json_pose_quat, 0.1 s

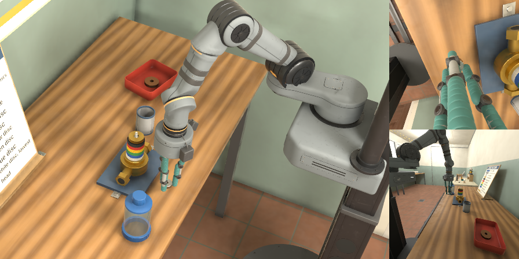R 427 290 65, 0 0 -100, 87 49 1, 27. Camera 17 1475 1394, 21 -71 -67, -92 -38 12
{"arm": {"position": [0.427, 0.290, 0.065], "rotation": [0.001, 0.504, 0.864, 0.003], "gripper": 0.027}}

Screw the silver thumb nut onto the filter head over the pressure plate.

{"arm": {"position": [0.439, 0.284, 0.117], "rotation": [0.001, 0.430, 0.903, -0.002], "gripper": 0.023}}
